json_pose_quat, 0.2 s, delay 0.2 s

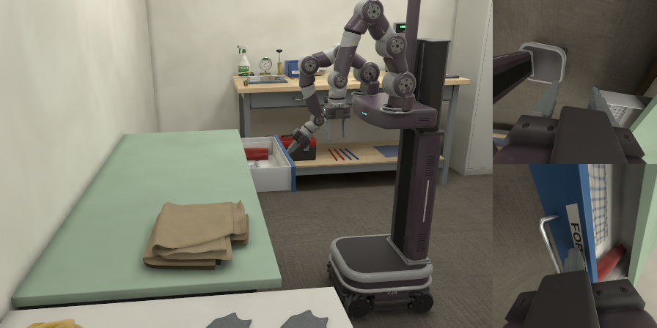R 439 -191 95, 66 0 -75, 75 0 66, 0. L 318 220 289, -1 0 -100, 100 -1 -1, 60. Base. Camera 816 1897 759, -7 -94 -32, -100 9 -2
{"right": {"position": [0.439, -0.191, 0.095], "rotation": [0.252, 0.661, 0.660, 0.251], "gripper": 0.000}, "left": {"position": [0.318, 0.220, 0.289], "rotation": [0.003, -0.709, -0.705, 0.006], "gripper": 0.060}, "base": [0.000, 0.000, 0.000]}

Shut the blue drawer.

{"right": {"position": [0.482, -0.191, 0.096], "rotation": [0.269, 0.656, 0.651, 0.269]}, "left": {"position": [0.319, 0.220, 0.289], "rotation": [0.004, -0.709, -0.705, 0.007]}}
